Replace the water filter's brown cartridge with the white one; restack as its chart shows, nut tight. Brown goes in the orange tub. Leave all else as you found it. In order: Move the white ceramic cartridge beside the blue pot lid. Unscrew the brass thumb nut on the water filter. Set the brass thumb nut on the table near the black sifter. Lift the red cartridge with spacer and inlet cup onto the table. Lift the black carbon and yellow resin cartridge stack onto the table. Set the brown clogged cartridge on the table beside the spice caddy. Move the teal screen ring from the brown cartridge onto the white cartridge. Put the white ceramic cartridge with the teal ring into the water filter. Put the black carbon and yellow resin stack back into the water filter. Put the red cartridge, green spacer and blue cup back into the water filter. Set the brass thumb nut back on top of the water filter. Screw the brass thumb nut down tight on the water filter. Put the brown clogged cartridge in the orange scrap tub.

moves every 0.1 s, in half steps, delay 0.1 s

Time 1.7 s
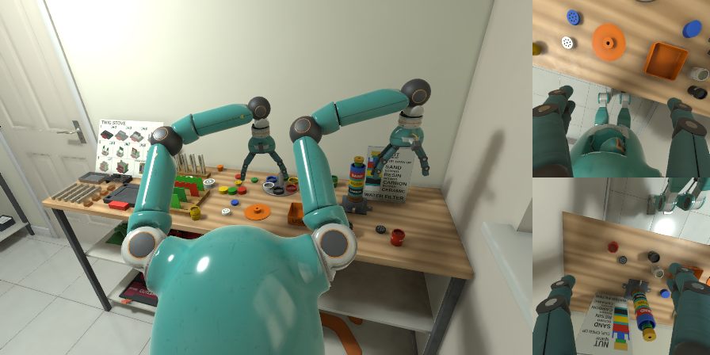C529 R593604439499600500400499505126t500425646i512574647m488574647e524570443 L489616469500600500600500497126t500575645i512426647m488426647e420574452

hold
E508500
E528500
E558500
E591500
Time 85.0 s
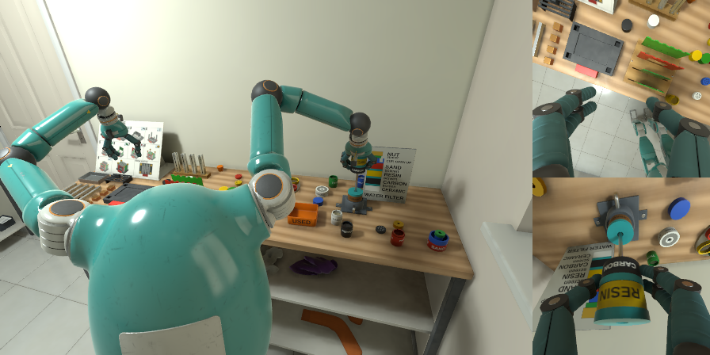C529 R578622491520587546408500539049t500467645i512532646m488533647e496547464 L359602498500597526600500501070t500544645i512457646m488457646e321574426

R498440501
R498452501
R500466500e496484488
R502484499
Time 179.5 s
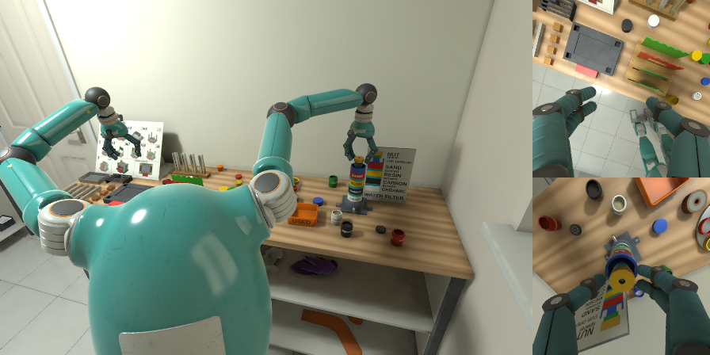C529 R579616491500600500423500563043t500470645i512529647m488529646e507567472 L358602498500597526600500501070t500544645i512457646m488457646e321574426

R501500502499396498500
R501502502499396498500
R501500502500396500500e504474489
R498498501500396500500
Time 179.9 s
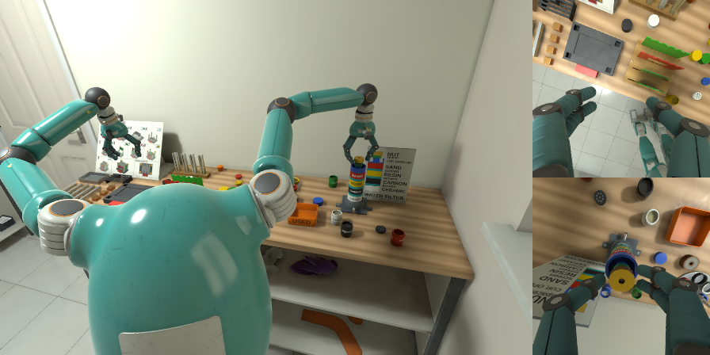C529 R579616492500600500402500482043t500470645i512529647m488529646e508561470 L358603498500597525600500501070t500544645i512457646m488457646e321574426

R498498501499396498500
R500500503499396498500
R500500503500394500500
R500500500500394500500
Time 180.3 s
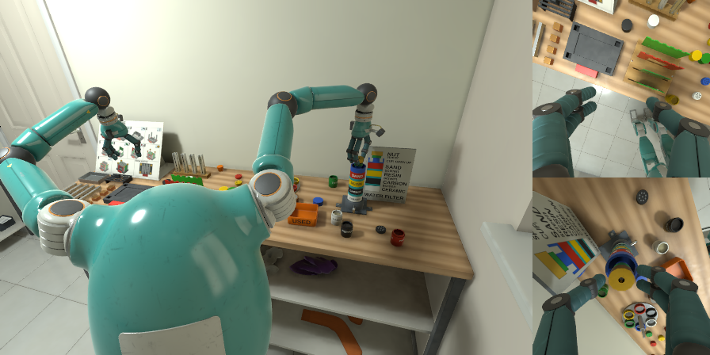C529 R579616492500600500434500424043t500470645i512529647m488529646e509558469 L358602498500597526600500501070t500544645i512457646m488457646e321574426

R500500500499396498500e507472485
R498500501499396498500
R498498501500396500500
R500502500500396500500
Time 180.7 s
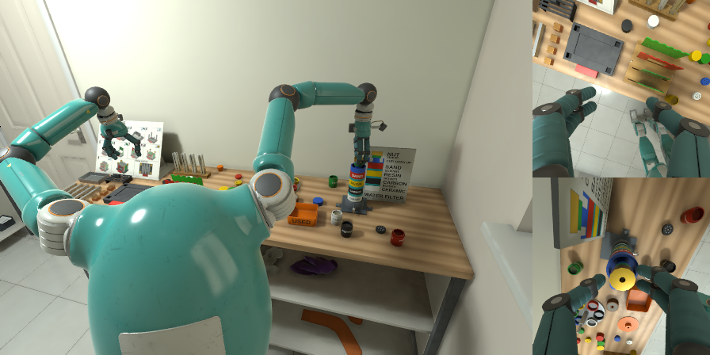C529 R579616492500600500516500401043t500470645i512529647m488529646e510551465 L358602498500597526600500501070t500544645i512457646m488457646e321574426

R500500500500396500500
R497500500500396500500
R499498498500404500500
R500500500500440500500
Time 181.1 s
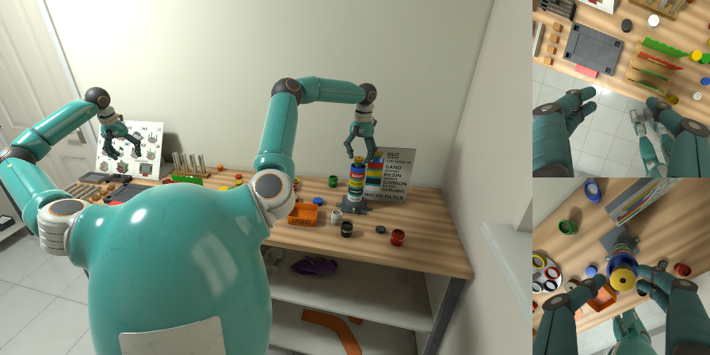C529 R579616492500600500579500439043t500470645i512529647m488529646e513545461 L358602498500597526600500501070t500544645i512457646m488457646e321574426

R500500500500476500500
hold
hold
Rt500504500i500495500m500496500
Ri500494500m500495500
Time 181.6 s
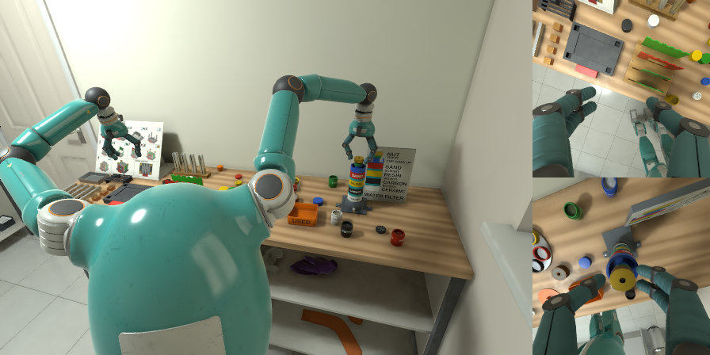C529 R578616492500600500585500447043t500470645i512529647m488529646e513545460 L358602498500597526600500501070t500544645i512457646m488457646e321574426

Rt500504500
Rt500504500i500494500m500495500
Rt500504500i500494500m500495500
Rt500504500i500499499m500495500
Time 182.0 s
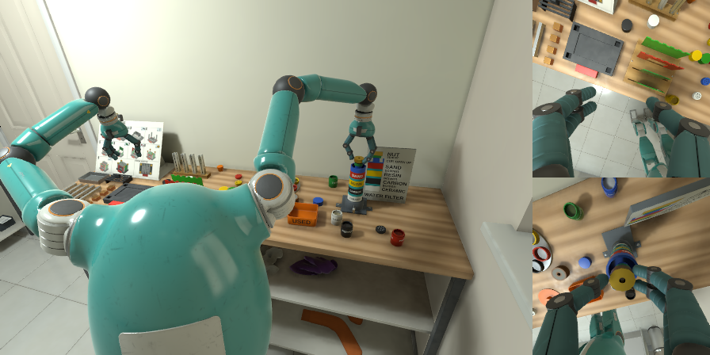C529 R579616492500600500585500447031t500475645i512523647m488523647e513545460 L358602498500597526600500501070t500544645i512457646m488457646e321574426

Rt500501500i500498499m500499500
Rt500513496i500489496m500491497
Rt500524490i500479493m500481493
hold
R500500500500504500500t500523490i500479493m500481493
R500500500500516500500
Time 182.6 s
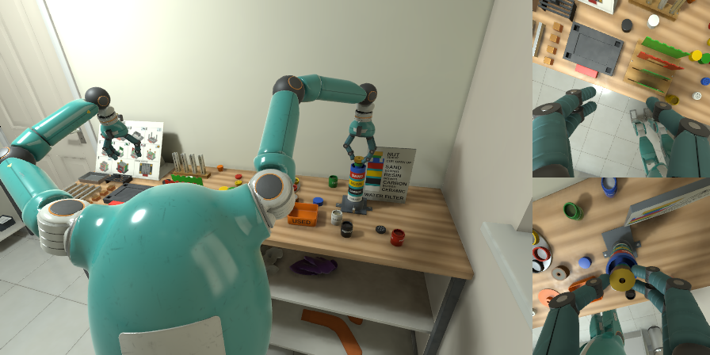C529 R579616492500600500585500447027t500477645i512521646m488522646e513545460 L358602498500597526600500501070t500544645i512457646m488457646e321574426

R500498500500532500500
R498498501500552500500t500523490m500481493
R498500501500568500500
R500500500500588500500t500525489i500478492m500480493
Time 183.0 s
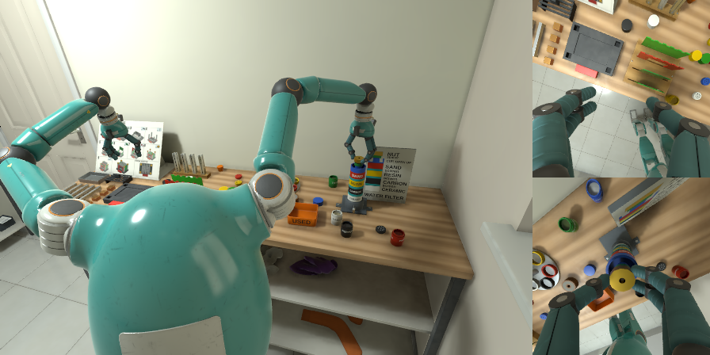C529 R579616492500600500566500425027t500478645i512521647m488522646e512547462 L359602498500597526600500501070t500544645i512457646m488457646e321574426

R500500500500602500500t500528487i500476490m500477491
R500500500500608500500i500475490
R500498500500608500500t500529486m500477491
R500498500500610500500m500476491e495524514
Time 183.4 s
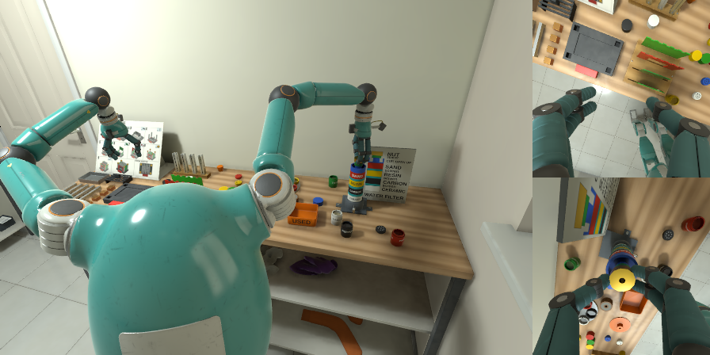C529 R579616492500600499487499401026t500478645i512521646m488521646e509554466 L359602498500597526600500501070t500544645i512457646m488457646e321574426

R500500500500610500500t500530485i500474489m500476490
R500500500500610500500
R499498498500610500500t500531484i500473489m500475490
R499498498500610500500t500532484
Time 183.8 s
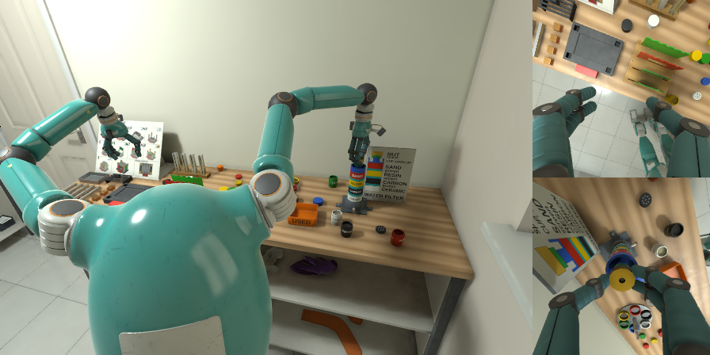C529 R579616492500600499419499441026t500478645i512521646m488521646e509559469 L359602498500597526600500501070t500544645i512457646m488457646e321574426

R499500498500610500500
R499498498500608500500
R499498498500606500500
R499498498500598500500
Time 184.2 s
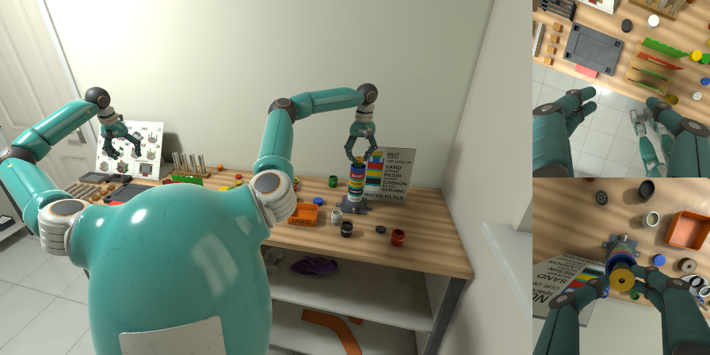C529 R579616492499600499401499517026t500478645i512520646m488521646e509564471 L359602498500597526600500501070t500544645i512457646m488457646e321574426

R499498498500586500500
R499498498500576500500
R499498498500570500500
R499498498499564498500
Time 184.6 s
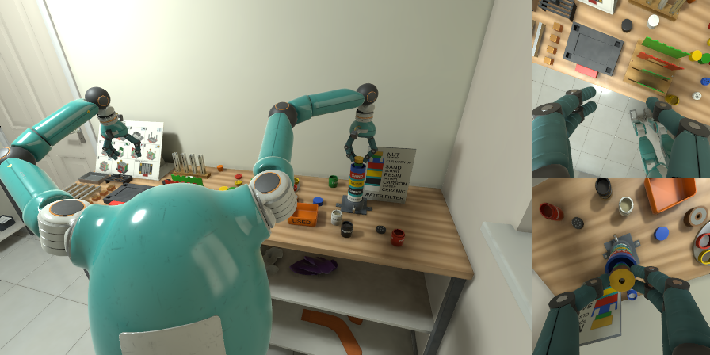C529 R579616491499600499423499564026t500478645i512520646m488521646e509567472 L358602498500597526600500501070t500544645i512457646m488457646e321574426

R499498498499558498500
R499498498500554500500
R499498498500552500500
R500498500500550500500
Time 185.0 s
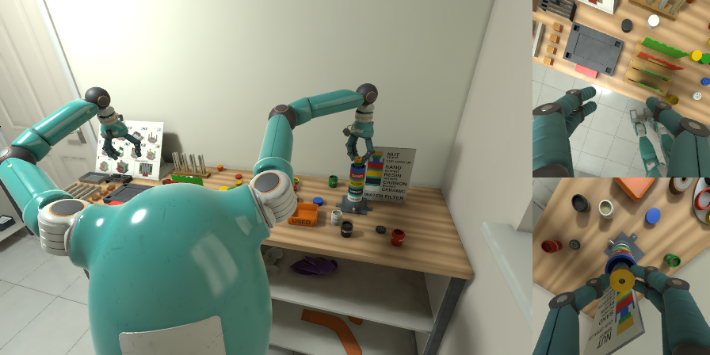C529 R579616491499600499460500592025t500478645i512520646m488521646e508569473 L358602498500597526600500501070t500544645i512457646m488457646e321574426

R500498500500548500500m500474489
R500498500500546500500
R500498500500544500500
R500498500500542500500
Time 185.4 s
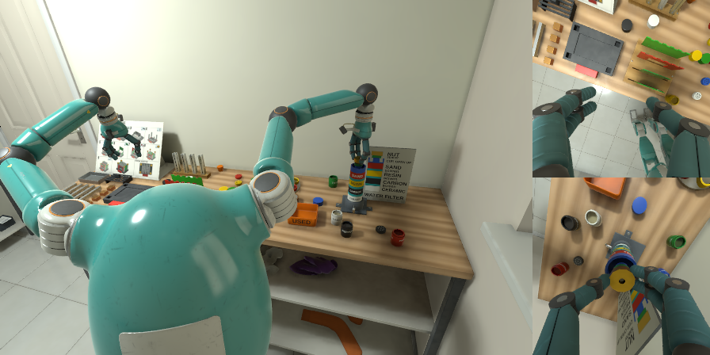C529 R579616492499600500489500599025t500478645i512520646m488521646e509571473 L358602498500597526600500501070t500544645i512457646m488457646e321574426

R500498500500540500500
R502498499499536498500
R502498499499532498500
R502498499500520500500
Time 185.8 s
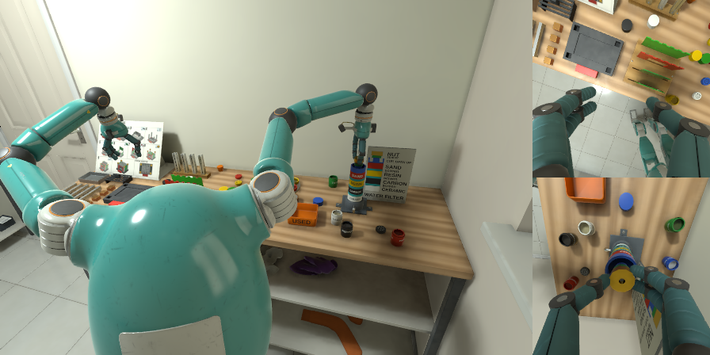C529 R579616492499600500519500598025t500478645i512519646m488521646e508572474 L358602498500597526600500501070t500544645i512457646m488457646e321574426

hold
R502498499500502500500
hold
R502498499500504500500
R502498499500518500500
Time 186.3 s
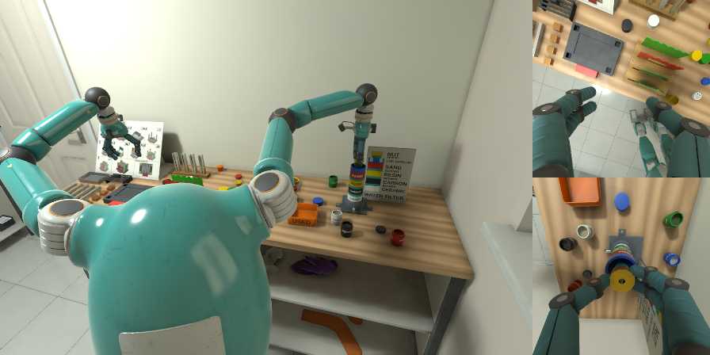C529 R579616492499600500522500597025t500478645i512519646m488521646e509572474 L358602498500597526600500501070t500544645i512457646m488457646e321574426

R502498499500532500500
R502498499499538498500
R500498497499540498500
R500498497500542500500
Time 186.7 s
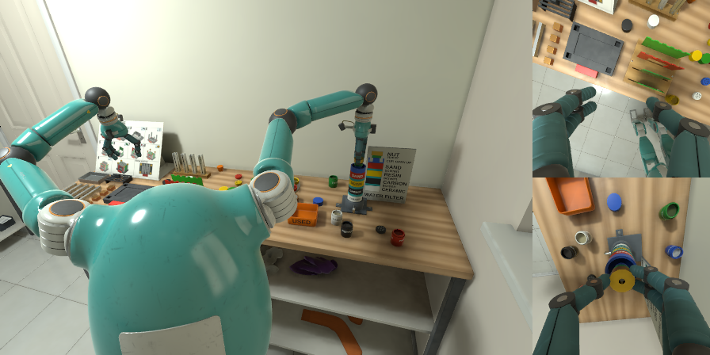C529 R578616492499600500540500592025t500478645i512519646m488521646e508573474 L358602498500597526600500501070t500544645i512457646m488457646e321574426

R502498499500542500500
R502498499500542500500
R500498497500540500500
R502498496500526500500i500477490m500473488
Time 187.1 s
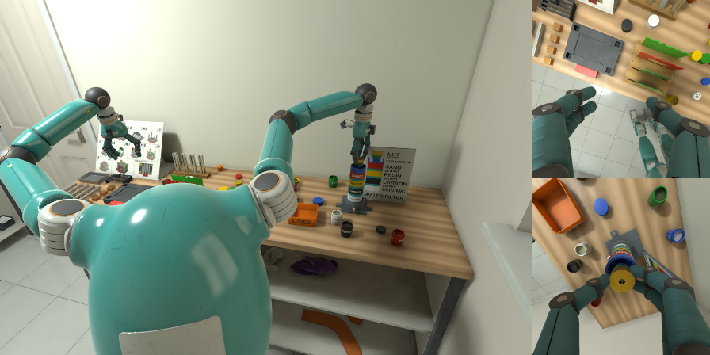C529 R578616492499600500565500576025t500478645i512519646m488521646e508574474 L358602498500597526600500501070t500544645i512457646m488457646e321574426

hold
hold
R502498496500510500500
R502498496500520500500
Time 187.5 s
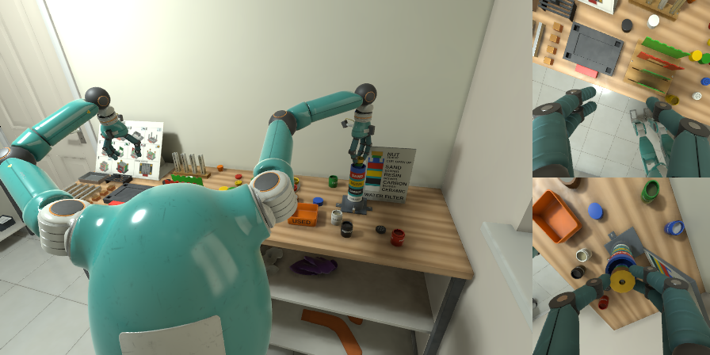C529 R578616492499600500573500569025t500478645i512518646m488522646e508574474 L358602498500597526600500501070t500544645i512457646m488457646e321574426

R502498496500524500500
R500498497500524500500
R500498497500522500500
R502498496500522500500
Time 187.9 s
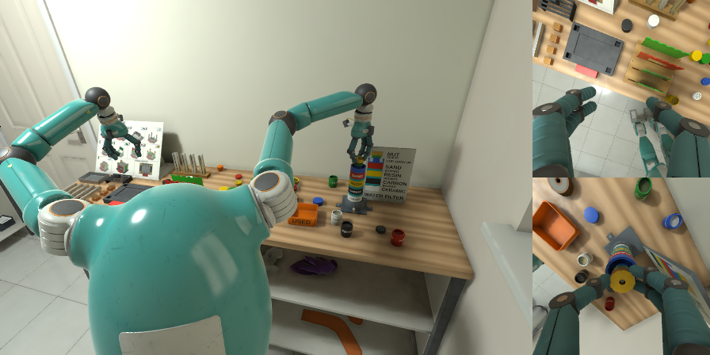C529 R578616492499600501581500559025t500478645i512518646m488522646e508574474 L358602498500597526600500501070t500544645i512457646m488457646e321574426

hold
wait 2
Rt500517494i500488496m500485495
Rt500501500i500499500m500499500
R500496497t500499500i500501500m500501500
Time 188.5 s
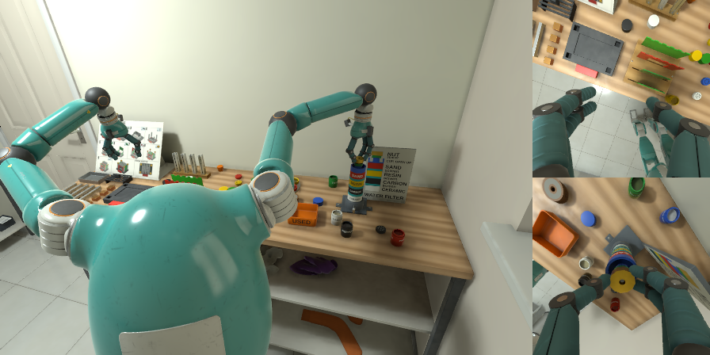C529 R578616492500600501586500552026t500478645i512519646m488522646e508575474 L358602498500597526600500501070t500544645i512457646m488457646e321574426

Rt500497500i500503500m500502500
Rt500497499i500503499m500503499
R500498497t500492500i500510500m500508500
R499486498t500484500i500520499m500515500
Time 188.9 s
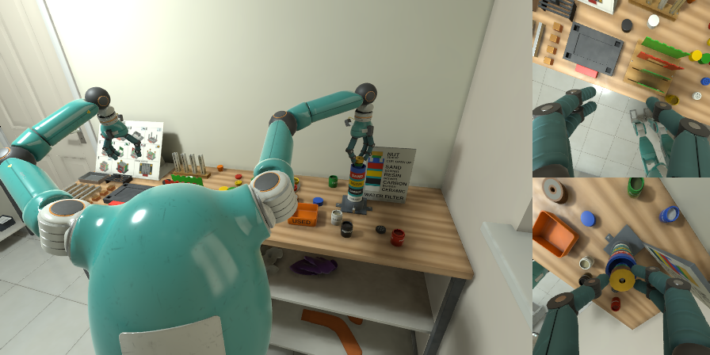C529 R578615492500600501586500551032t500475645i512522647m488524647e509575474 L358602498500597526600500501070t500544645i512457646m488457646e321574426

R500474500t500481501i500525499m500519500
R498464501i500517500e504472492
R495464504500494500500i500508500m500509500e500460490
R484482509500480500500e487464492
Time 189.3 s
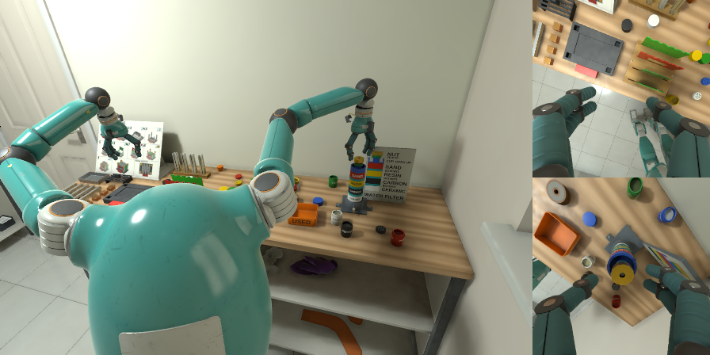C529 R578609492500600501586500551071t500456646i512545646m488543646e509569473 L358602498500597526600500501070t500544645i512457646m488457646e321574426

R473508517499464498500e476486501
R457530526500446500500e459504505
R446548535500428500500
R437560539500416500500
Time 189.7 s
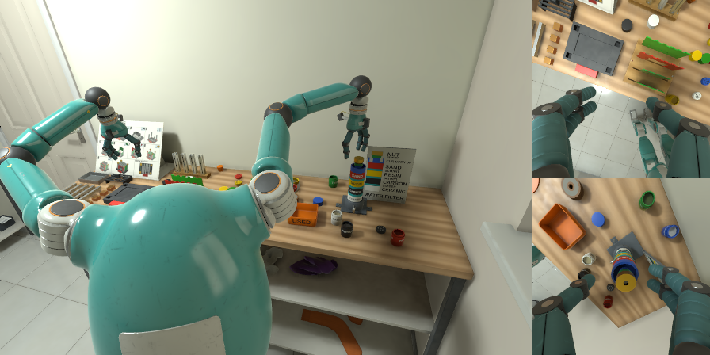C529 R573611495500600500571500571074t500454646i512546647m488545647e504567473 L358602498500597526600500501070t500544645i512457646m488457646e321574426

R432562543500410500500
R431564541500410500500
R431566541500408500500
R428566533500408500500e443522497
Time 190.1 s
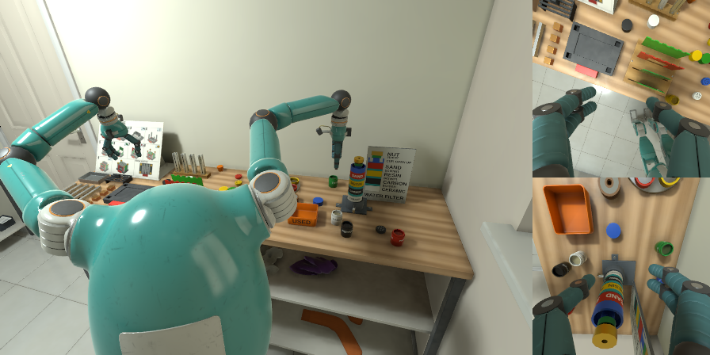C529 R559624504500600500514500599074t500454646i512546647m488545647e491573474 L358602498500597526600500501070t500544645i512457646m488457646e321574426

R424564521500406500500e438524494
R422562508500406500500e431532491
R420564499500408500500
R420566497500410500500
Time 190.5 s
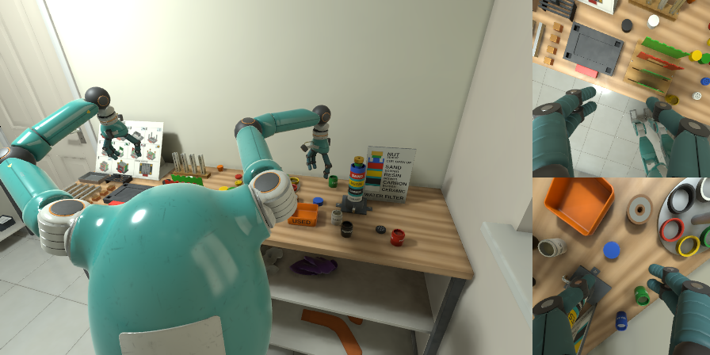C529 R543638509500600500447500585074t500454646i512546647m488545647e478579473 L358602498500597526600500501070t500544645i512457646m488457646e321574426

R420562497500410500500
R424562494500412500500
R429556495500418500500
R445544496500436500500
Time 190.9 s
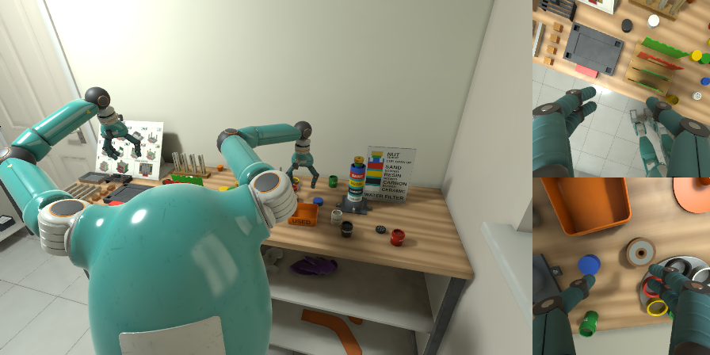C529 R526652508500600500406500534074t500454646i512546647m488545647e463586469 L358602498500597526600500501070t500544645i512457646m488457646e321574426

R462530499498456501500
R480516500498476501500
hold
hold
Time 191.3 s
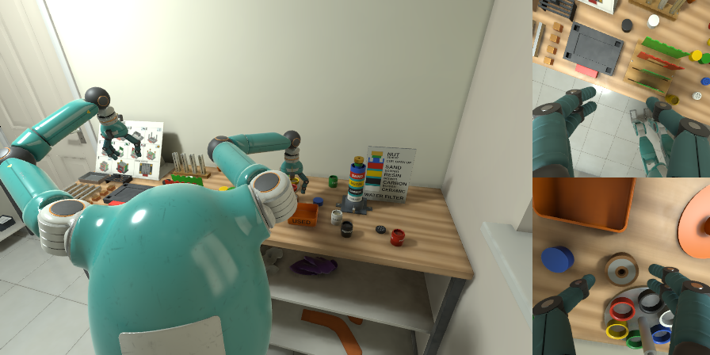C529 R517659507500600499400500500074t500454646i512546647m488545647e457590466 L358602498500597526600500501070t500544645i512457646m488457646e321574426

hold
hold
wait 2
R502514499503500500500
R502526499
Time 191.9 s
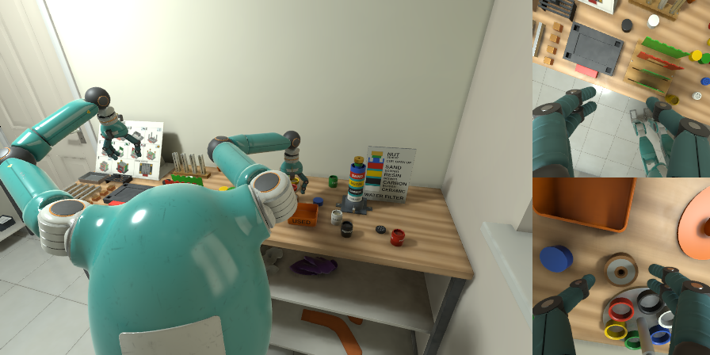C529 R517659507500600499400500499074t500454646i512546647m488545647e457590466 L358602498500597526600500501070t500544645i512457646m488457646e321574426

R500530500
R498524501
hold
R500504500
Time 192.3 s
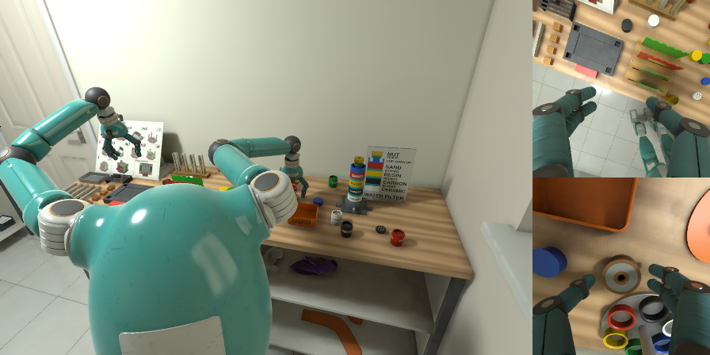C529 R517665507500600500400500499074t500454646i512546647m488545647e457593466 L358602498500597526600500501070t500544645i512457646m488457646e321574426

hold
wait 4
Rt500505500i500495500m500495500
hold
Ri500495500
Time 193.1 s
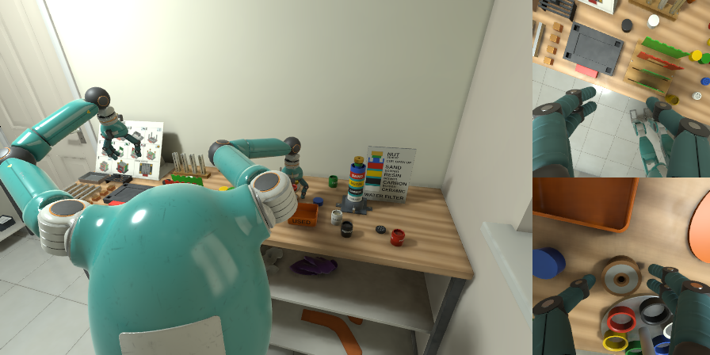C529 R517665507500600500400500499068t500457646i512543647m488542647e457593466 L358602498500597526600500501070t500544645i512457646m488457646e321574426

Rt500505500i500495500m500495500
Rt500505500i500495500m500495500
Rt500505500i500495500m500495500
Rt500505500i500495500m500495500
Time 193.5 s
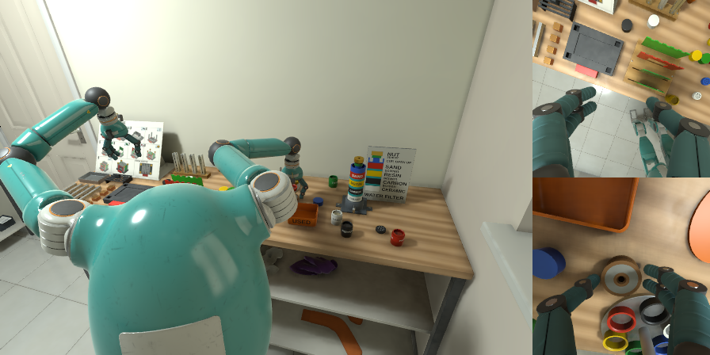C529 R517665507500600500400500499058t500463646i512538647m488537647e457593466 L358602498500597526600500501070t500544645i512457646m488457646e321574426

Rt500505500i500495500m500495500
Rt500505500i500495500m500495500
Rt500505500i500495500m500495500
Rt500501500i500499500m500499500
Rt500507498i500495499m500495499
Rt500513497i500491498m500490498
Rt500517495i500488497m500487497
Rt500516496
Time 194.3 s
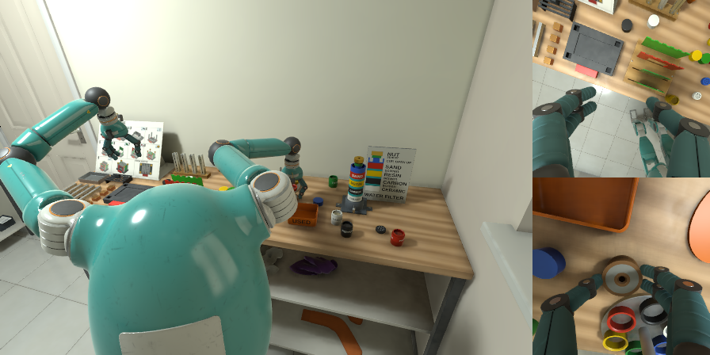C529 R517665507500600500400500499048t500468645i512533646m488533647e457593466 L358602498500597526600500501070t500544645i512457646m488457646e321574426

Rt500516496i500488498m500487497
R500496500
R500478500
R502454496502502499500e495468496
R506432481502508499500
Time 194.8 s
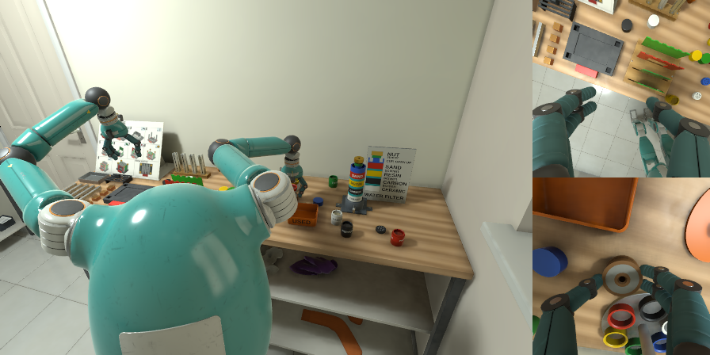C529 R517662507500600500400500499048t500468645i512533646m488532647e457592466 L358602498500597526600500501070t500544645i512457646m488457646e321574426

R510422463500514500500
R516432441498518501500
R522450422500520500500
R525472409499520498500
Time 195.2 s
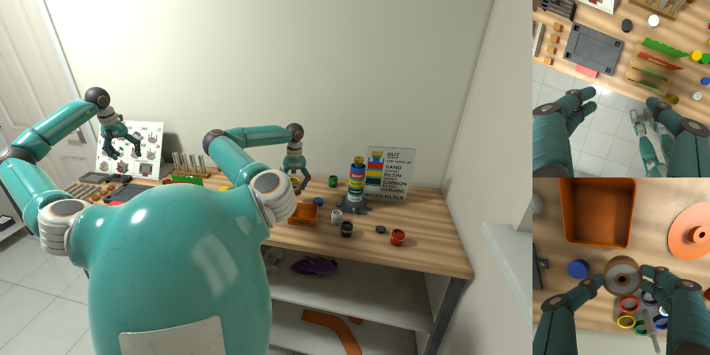C529 R520647497500600501401500510048t500468645i512533646m488532646e455583464 L358602498500597526600500501070t500544645i512457646m488457646e321574426

R527488408499520498500
R521498425498516501500e500488497
R515500447498512501500e503488500
R507500472
